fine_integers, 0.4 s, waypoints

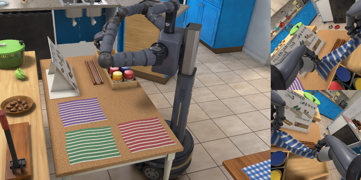R 505 -10 246, -1 8 -100, 98 20 0, 0, tips 16 45 122, 21 58 125, 4 56 124, -12 52 121, -28 55 109. L 478 162 247, 1 -9 -100, -100 -10 0, 0, tips 15 -42 123, 22 -53 125, 4 -52 124, -12 -47 122, -28 -49 109. Base. Camera -332 1830 1035, 26 -81 -52, -94 -34 5
50472,-1036,24622,-19423,-23865,-873,0,1594,4517,12151,2074,5842,12538,440,5648,12441,-1242,5238,12145,-2805,5463,10948,47783,16213,24672,22814,-20693,1024,0,1550,-4182,12279,2225,-5319,12538,450,-5219,12447,-1238,-4724,12199,-2764,-4948,10945,0,0,0

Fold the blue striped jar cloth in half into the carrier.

56181,-3510,24536,-17066,-25576,-903,0,1700,5603,11664,2012,4717,12129,452,5324,12302,-1242,5226,12144,-2797,5460,10949,50209,12897,24441,24830,-18492,1163,0,1748,-5668,11678,2039,-4173,12052,472,-4786,12222,-1238,-4718,12199,-2747,-5020,10943,0,0,1
